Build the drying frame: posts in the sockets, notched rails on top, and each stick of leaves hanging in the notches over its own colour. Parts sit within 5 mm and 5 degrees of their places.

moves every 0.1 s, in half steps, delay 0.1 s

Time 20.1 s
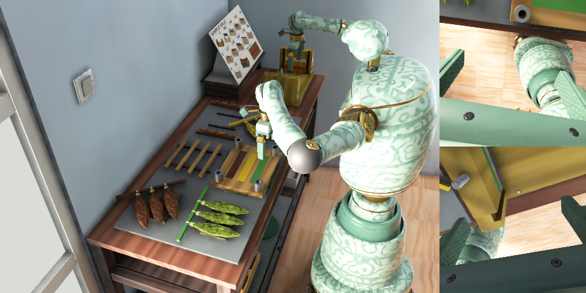C537 R582738722501600500546500589110e652696713 L532727541500600499546501589110e550680472

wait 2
B500501498
R496498501500498500500 B501502497
R494498499 B502504495
R492500500500498500500 B502505494
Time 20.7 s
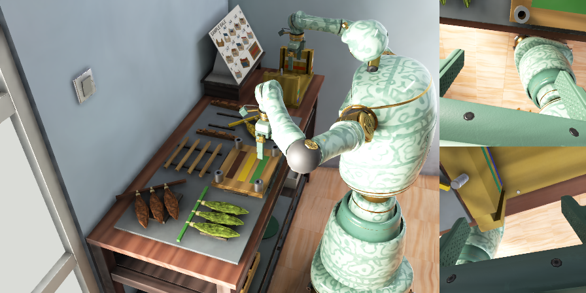C537 R582738722501600500546500589110e652696713 L531727541500600499546501589110e549680472

R492500500500496500500 B502506492
R492498500500496500500 B502507490
R490498500500496500500 L502498500 B503508489
R488500501500494500500 B503509488
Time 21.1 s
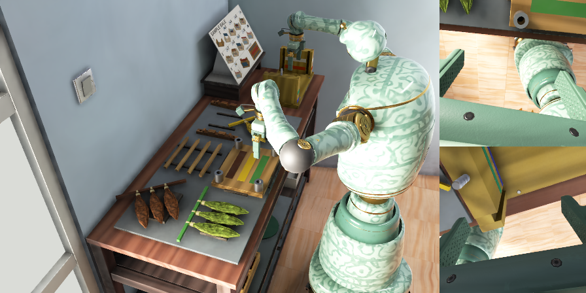C537 R582738722501600499546500589110e651696711 L528727542500600499549501587110e544680472

R486500501500494500500 B503509486
R485498499500494500500 B504510485
R484498499500494502500 B505511484
R480500500502494500500 B505512483
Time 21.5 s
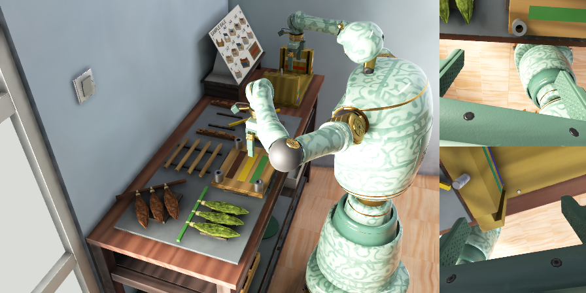C537 R582738722501600499546500589110e651696707 L524727545500600499553501585110e537680474

R480500500502492500500 B505513482
R482498500500492500500 B505514481
R482498500500492500500 B505514480
R480500500500492500500 B505514480
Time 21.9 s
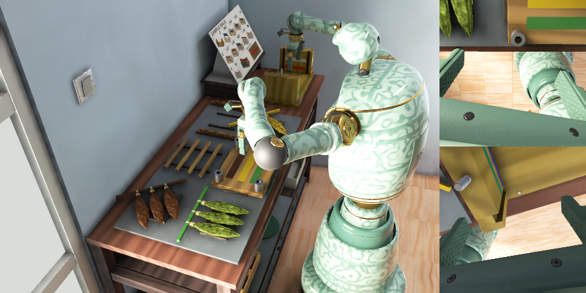C537 R581738722501600500546500589110e649696703 L517727548500600499557501582110e527680476

R478500501500490502500 B505515479
R478498501500490502500 B506515479
R478498501500492500500 B506516479
R478500501500492500500 B506516479
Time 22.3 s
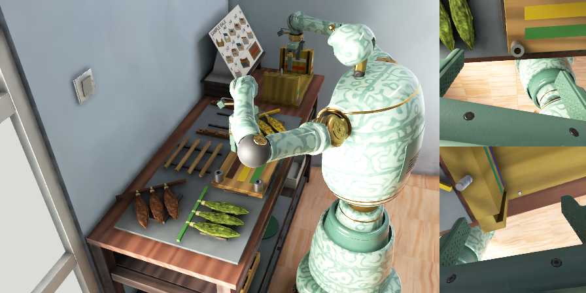C537 R581738722500600500545500589110e647697698 L511727552500600499563501578110e516680480

R477500499500492500500 B506515478
R478498501500490500500 B506515478
R478498501500490500500 B506515478
R480498500502492500500 B506515478
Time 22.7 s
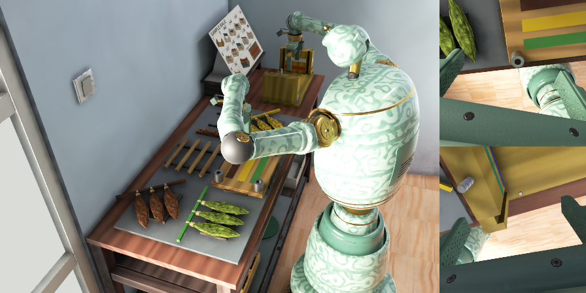C537 R580738722501600499545500589110e644697693 L504727556500600499568501574110e504680484

R480498500502492500500 B505515479
R480500500500492502500 B505515480
R480500500500492502500 B505514480
R480500500500492500500 B505514481
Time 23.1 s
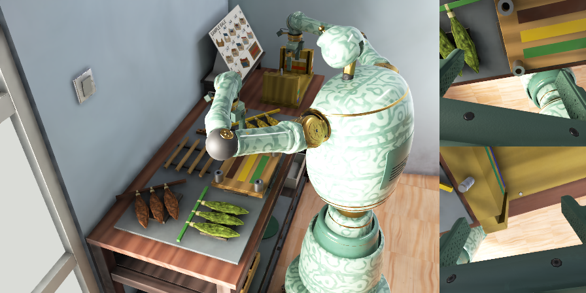C537 R580738722500600500545500589110e642697688 L498727561499600499572501569110e494680489

R482500500500492500500 B505513482
R484498499500494500500 B505512483
R485498499500494500500 B504511485
R486498501500494500500 B504511485
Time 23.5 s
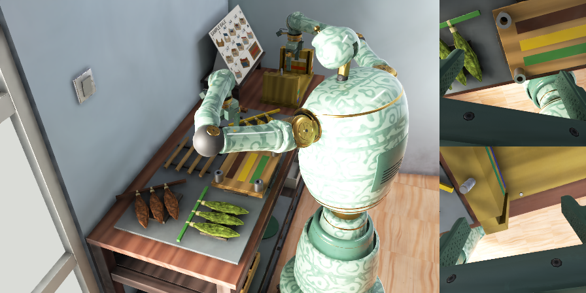C537 R580738722501600499545500589110e639697684 L493727565499600499576501565110e484680494

R485498499500494500500 B504510486
R488500501502494500500 B503509488
R490500500 B503507490
R492498500500496500500 B503507490
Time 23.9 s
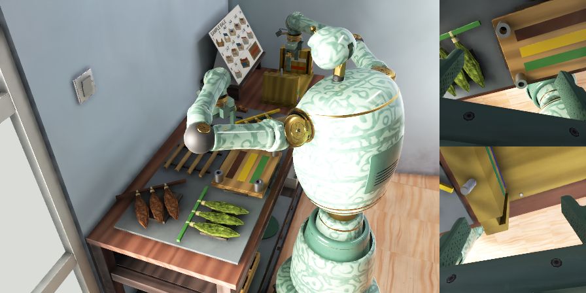C537 R579738722501600500545500589110e637697681 L490727569500600499579501562110e478680498

R492498500 B502506491
R494500499500498500500 B501505493
R498498498 B501503496
R498498498500498502500 B501502497
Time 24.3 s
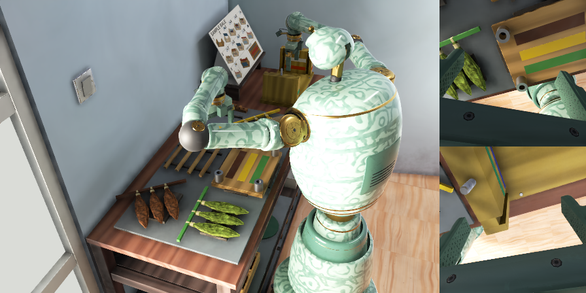C537 R580738722501600500545500589110e636697679 L488727571499600499580501560110e474680500

hold
hold
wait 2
L500500500
L495500503498502502500
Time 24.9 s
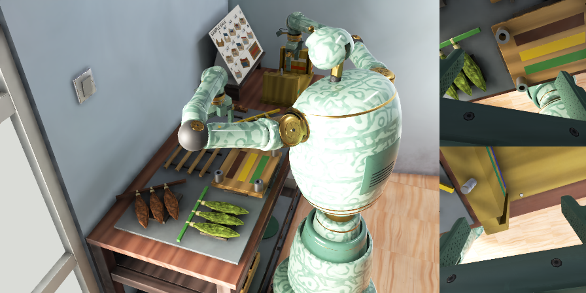C537 R580738722500600500545500589110e636697679 L488727571499600499580501559110e473680501

L486500509497506505500
L477502515497512505500
L468504523495518507500e490500529
L462506531494522509500e486502542
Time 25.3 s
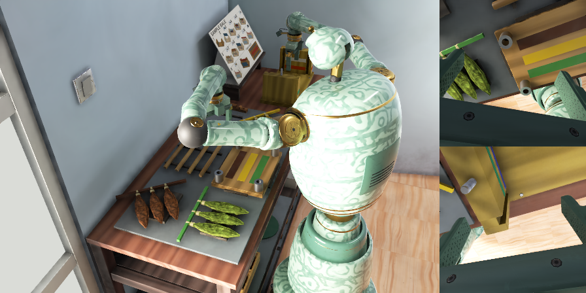C537 R580738722500600500545500589110e636697679 L484728573497600498583504555110e472679504

L457510540492526510500e486498550
L455516548490530510500e485502563
L454526555490534508500e482518569
L458536560489538506500e483528573
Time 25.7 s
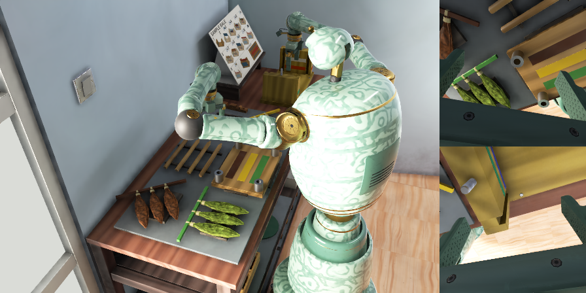C537 R580738722500600500545500589110e636697679 L475730582489599492592513537110e469679515

Re500502500 L464544563489540504500e485536575
L473554563488540501500e489546574
L480562559487538499500e493558571
L489572553489536494500e497566564
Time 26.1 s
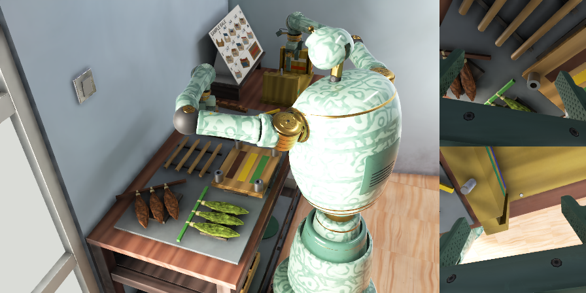C537 R580738722500600500545500589110e636697679 L467740595484598486598517507110e466687532

L496578548490534492500e502572559
L502578540490532490500e507574550
L508578529490528490500e511572541
L510574520492522490500e513566530
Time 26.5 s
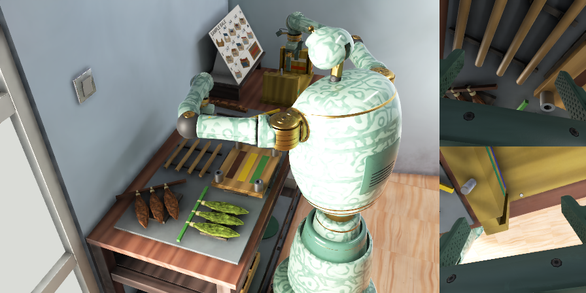C537 R580738722500600500545500589110e636697679 L466757606486597480598510480110e467702545

L511564512494518489500e513556522
L512550508494514491500e512546516
L509534504497510495500
L504518501
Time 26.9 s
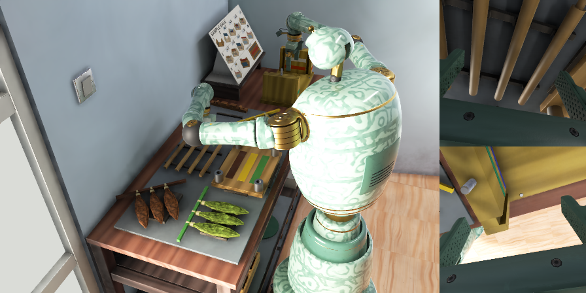C537 R580738722500600500545500589110e636697679 L468771609491596475594500466110e469715551

L502504500
L502500498500500500500
hold
hold
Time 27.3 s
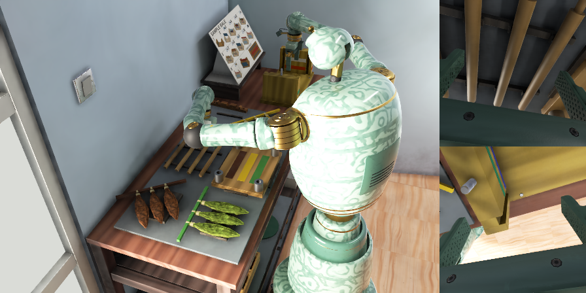C537 R580738722500600500545500589110e636697679 L468774609492596475593499464110e470716551

L502498500
hold
R498498498500498500500
R490494492500488500500
R477488480500474502500
R465482469501456504500e491488498
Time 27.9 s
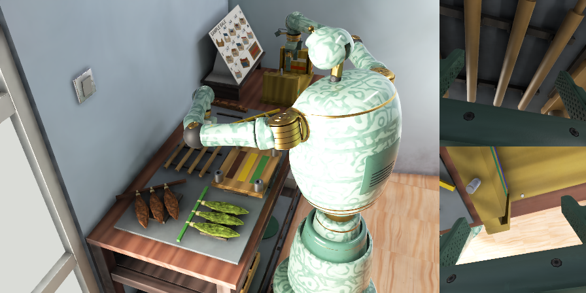C537 R578737720500600500539500592110e635697679 L469774610492596475593499464110e470716551

R452478457501440504500e483480497
R443474443503424503500e479482496
R438470431503412503500e474482495
R436468422503402503500e472478494
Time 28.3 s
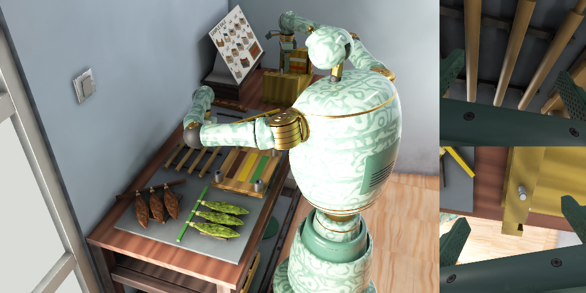C537 R566732710497600500489499599110e632694678 L468774610492596475593499464110e470716551

R438468413503394503500e470476492
R441470404503390503500e467472491
R450472400504388501500e467470489
R461476402504392499500e469474488
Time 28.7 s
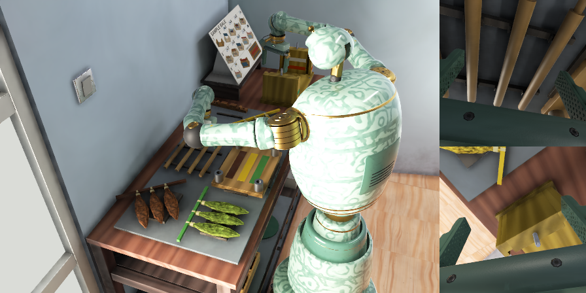C537 R553726690495600499420496560110e625689676 L469774609492596475593499464110e470716551

R469480402502394498500e471478488
R479486410502402498500e477478489
R486488423502414498500e479476488
R492492434501428496500e483484489
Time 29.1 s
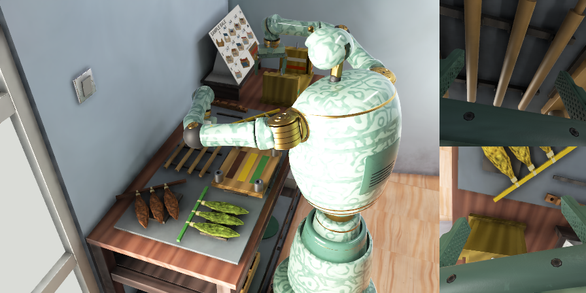C537 R546722670498600499401498485110e619683674 L468774609492596475593499464110e470716551

R497494446501442496500e486486491
R500496461500458498500e492486493
R501498477500474498500
R500498492
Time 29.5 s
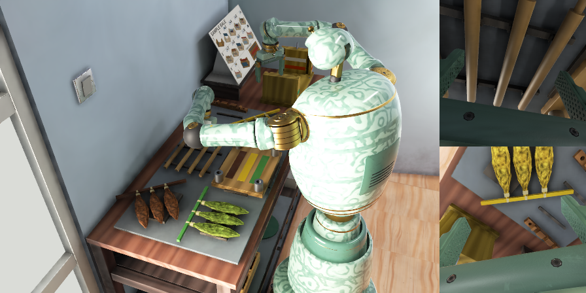C537 R545721660501600499415500447110e615679672 L469774609492596475593499464110e470717551

hold
hold
hold
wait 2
L501492506500502502460
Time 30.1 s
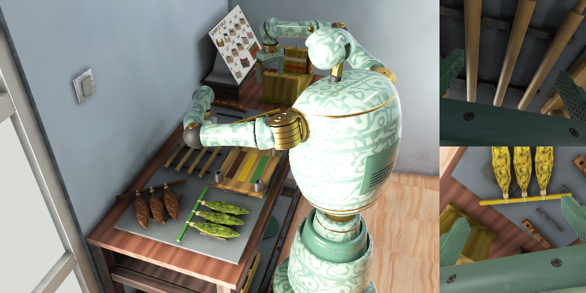C537 R545721659501600499416500445110e615679671 L469774609492596475593499464110e470716551

L504488509501504504460
L503496505501502504460
L500508498
L496524493
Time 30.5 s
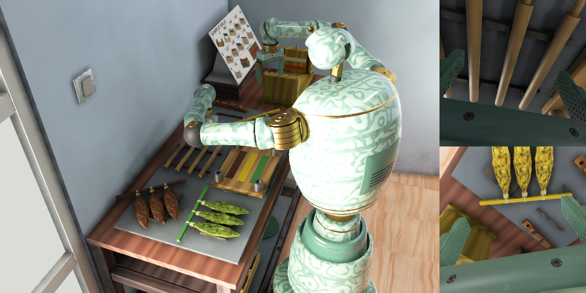C537 R545721659501600499416500445110e615679671 L469773611489596475593501463110e470716553

L496534489500500500460
L496538489500500500460
L496536491
L498530492
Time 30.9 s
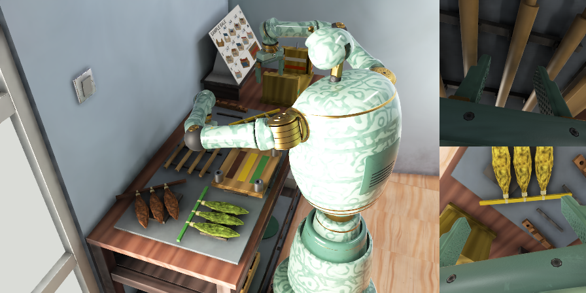C537 R545721659501600499416500445110e615679671 L468779609489596475593501463037e471720551

L499520494
L499510496
hold
hold
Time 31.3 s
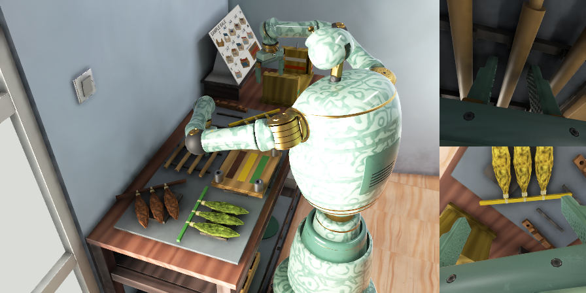C537 R545721659501600499416500445110e615679671 L467784608489596475593501463036e471723550

L500500500500500500464
hold
hold
hold
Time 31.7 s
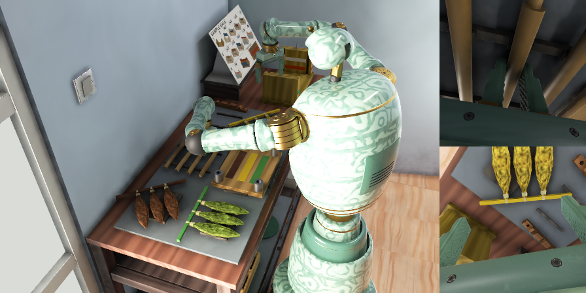C537 R545721659501600499416500445110e615679671 L467785608489596475593501463016e471723550

hold
hold
L502466500
L504432499502500498500
L511418506509504492500
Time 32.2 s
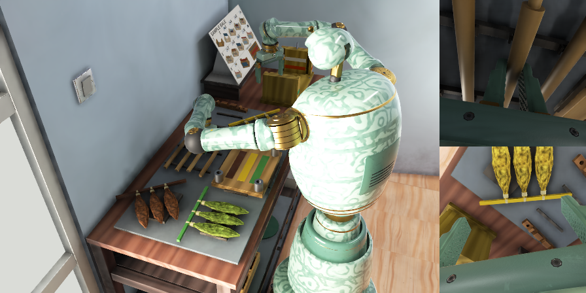C537 R545721659501600499416500445110e615679671 L468780608489596476593501463016e471721550

L521418512517508484500
L530430516524510479500
L534442517526510476500
L534448517528510476500e497504474
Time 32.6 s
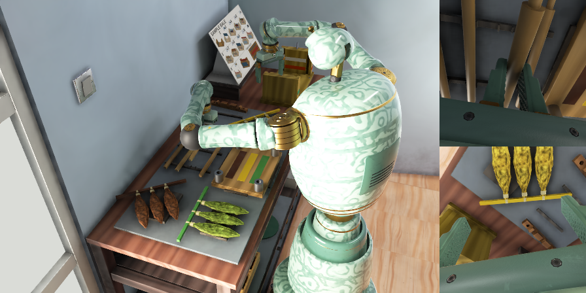C537 R545721659501600499416500445110e615679671 L473764611501600490590495457016e468714545

L537450519529510475500
L536454517529510475500
L536456515528510476500
L535456513528510476500
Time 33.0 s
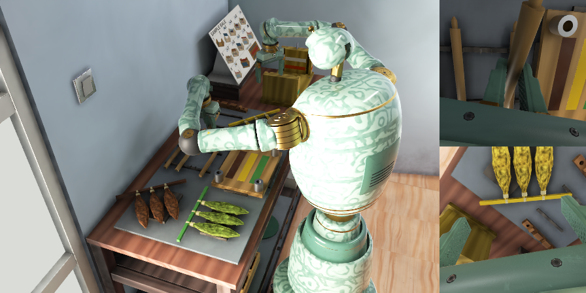C537 R545721659501600499416500445110e615679671 L481753615519598511585489448016e467715539

L537456512529510475500
L535458509529510475500
L536460505530510477500
L535460501530508477500
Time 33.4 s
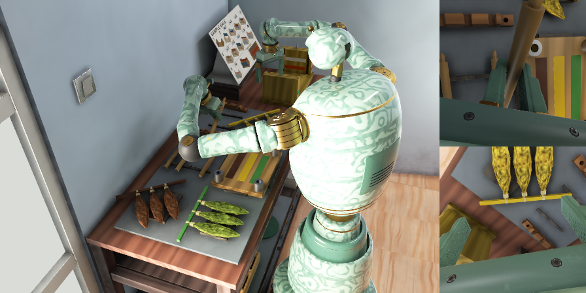C537 R545721659501600499416500445110e615679671 L488744618538588529578487439016e467717534

L535460499530508477500
L535464499530508477500
L535466501530510477500
L535468501530508477500
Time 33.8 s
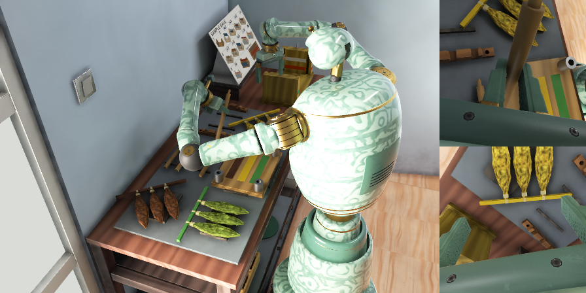C537 R545721659501600499416500445110e615679671 L496736618554571545572489431016e468721526

L539474500530508477500
L541480499532508477500
L539488502532508477500
L535502503528508478500
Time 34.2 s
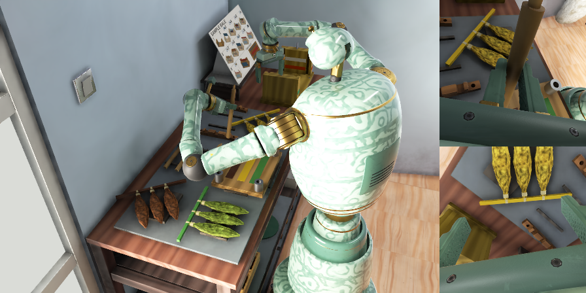C537 R545721659501600499416500445110e615679671 L505731618568548555566494425016e470727520

L527514502526506480500
L516522501519504486500
L510526498512502491500
L504518499
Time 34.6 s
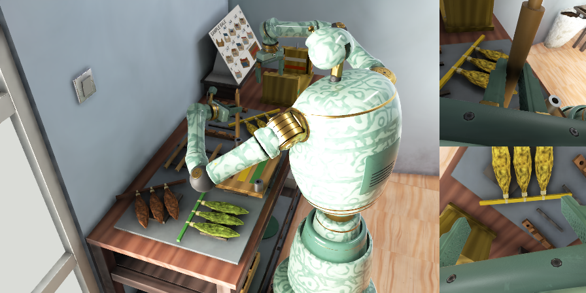C537 R545721659501600499416500445110e615679671 L510734619575529559562499421016e476738518

L502506500502500500500
hold
hold
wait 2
L500496498
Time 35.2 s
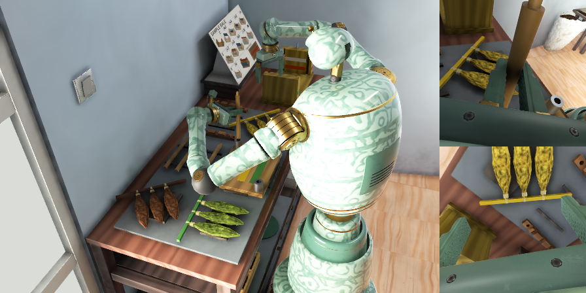C537 R545721659501600499416500445110e615679671 L510736618576527559562500421016e477740517

L499494496498500502500
hold
hold
hold
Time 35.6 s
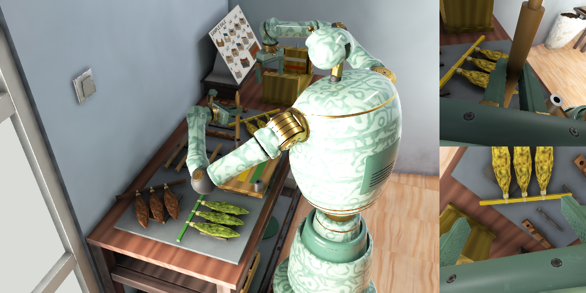C537 R545721659501600499416500445110e615679671 L510735618575529559562500421016e477739517

L500504498
L500510498498500500500
L500512498
L500510500
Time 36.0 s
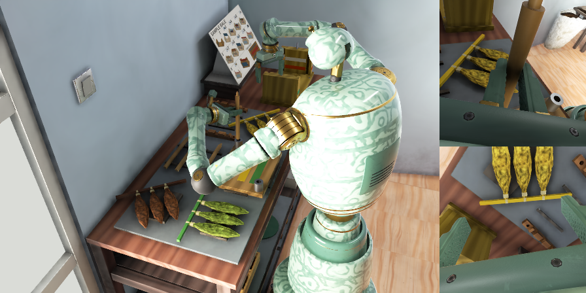C537 R545721659501600499416500445110e615679671 L510737618575529559562499421016e477739516

L500508500
L500508500
hold
hold
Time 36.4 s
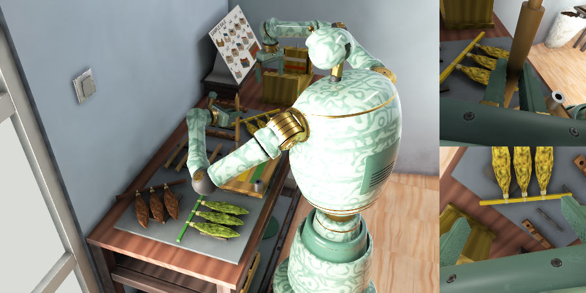C537 R545721659501600499416500445110e615679671 L510738618575529559562499421016e477740516

hold
L502518500
L502530500
R500500500 L502540500
L502552502
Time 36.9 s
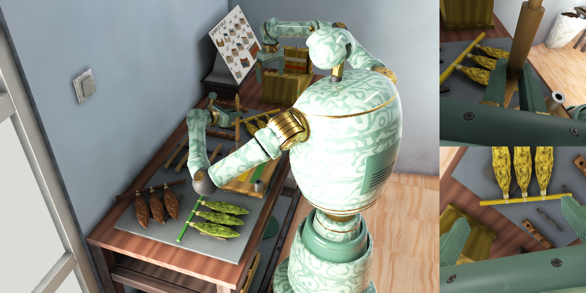C537 R546721659501600499416500445110e615679671 L510738618575528559562500421016e478740516

L501562504
R495502503 L495502503500500500500
L495502503498500500500
hold
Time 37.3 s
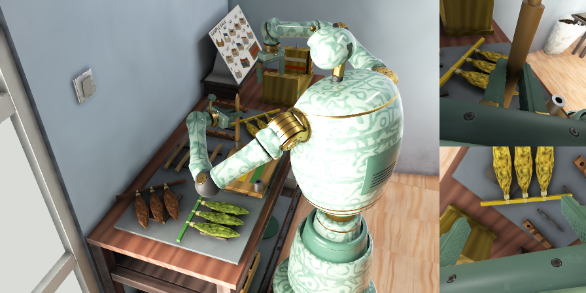C537 R546721659501600499416500446110e615679671 L510738618576523560562500422016e479742516

hold
R504498499
hold
L500500498
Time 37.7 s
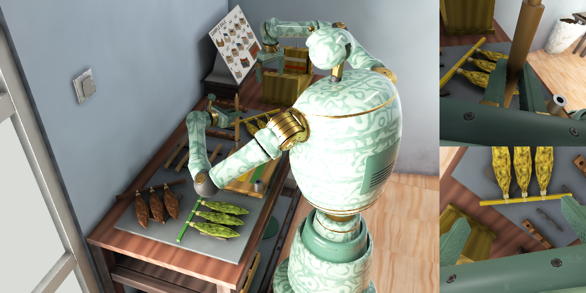C537 R545721659501600499416500446110e615679671 L509738618576524560562500422016e479742516

L502496498
L502494500
L500494500
L502496500
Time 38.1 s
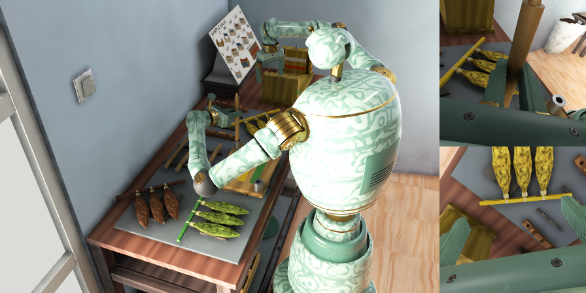C537 R545721659501600499416500445110e615679671 L509738618576525560562500422016e478742516

L506498499502502498500
L508502498503502495500
L504506499
L502508500
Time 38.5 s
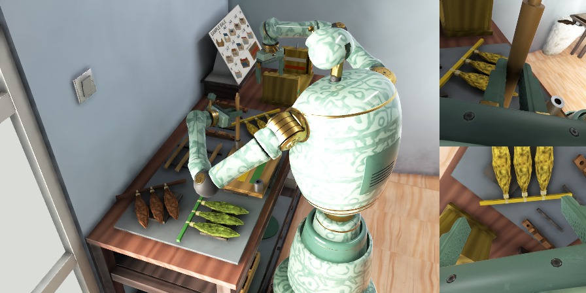C537 R545721659501600499416500445110e615679671 L510738618577523560561500421016e479742516

L500510498
L500510498
L502508500
L502506500
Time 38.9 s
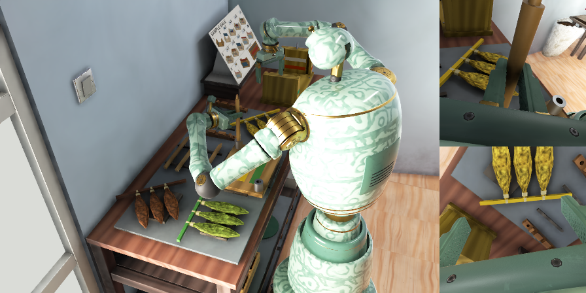C537 R545721659501600499416500445110e615679671 L510740618577522560561500421016e480744516

hold
hold
L500504498
L500512498
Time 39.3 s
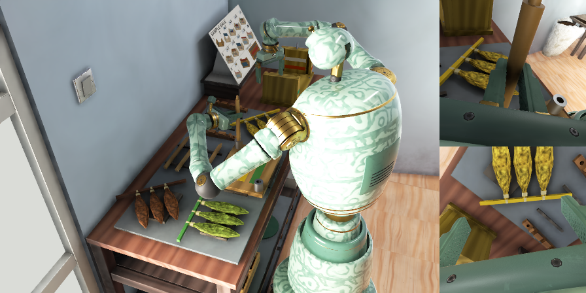C537 R545721659501600499416500445110e615679671 L510740618577522560561500421016e480744516

L502522498
L502526498
L500526500
L500524500
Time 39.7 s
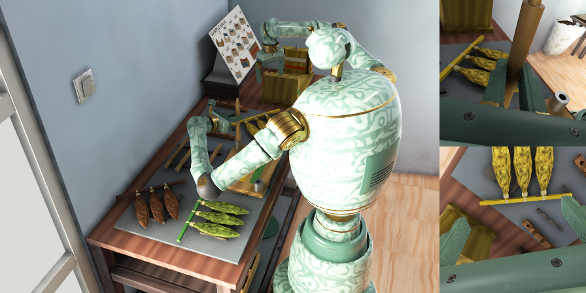C537 R545721659501600499416500445110e615679671 L510744618577522560561500421016e481745515

L502522498
L502522498
L500518498
L500514498
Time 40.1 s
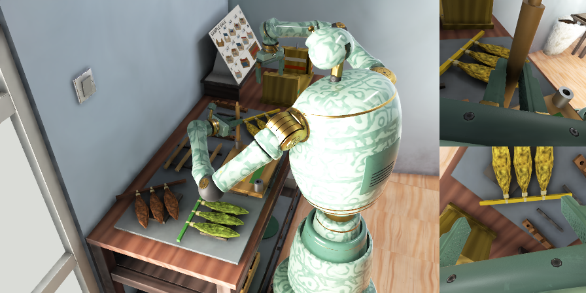C537 R545721659501600499416500445110e615679671 L510748618577521560561500421016e482747515

hold
hold
hold
L502510500
L502506500
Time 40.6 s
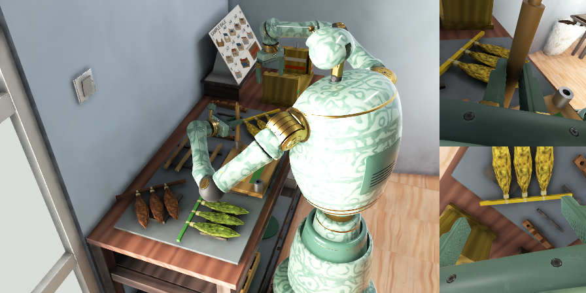C537 R545721659501600499416500445110e615679671 L510748618577521560561500421016e482747515

hold
L502504500498500500520
hold
hold
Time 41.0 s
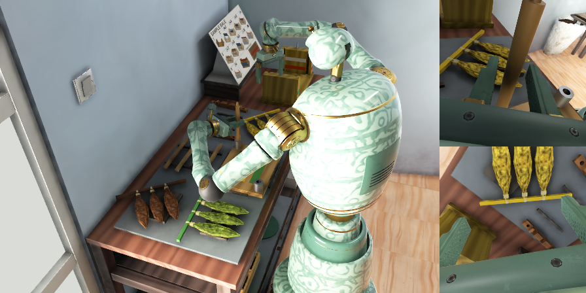C537 R545721659501600499416500445110e615679671 L510748618577522560561500421036e482747515

hold
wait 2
L475494481
L454488465497498503500
L446492469488494509500
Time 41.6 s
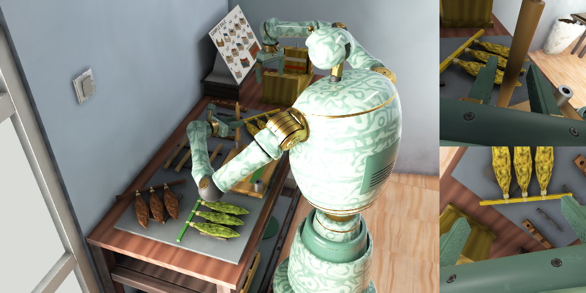C537 R545721659501600499416500445110e615679671 L508748616577522560561499421036e482746514

L444500479477492517500
L443504494474490520500
L446508503472488522500
L444512508472488522500
